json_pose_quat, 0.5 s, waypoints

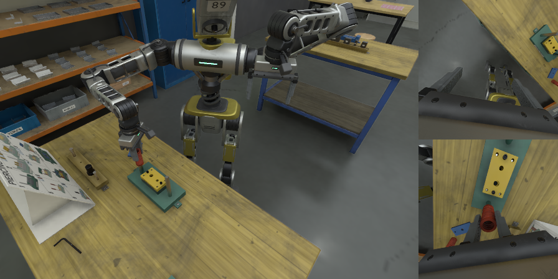R 442 -209 130, 0 0 -100, 100 0 0, 30. L 354 238 390, 0 0 -100, 0 -100 0, 110. Base. Camera 1007 169 776, -73 -13 -67, -19 98 1
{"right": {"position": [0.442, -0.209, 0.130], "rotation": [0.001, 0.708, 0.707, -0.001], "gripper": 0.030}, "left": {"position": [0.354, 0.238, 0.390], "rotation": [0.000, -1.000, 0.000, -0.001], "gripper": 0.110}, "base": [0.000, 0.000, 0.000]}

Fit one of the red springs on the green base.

{"right": {"position": [0.441, -0.209, 0.078], "rotation": [0.001, 0.707, 0.707, 0.000], "gripper": 0.020}}
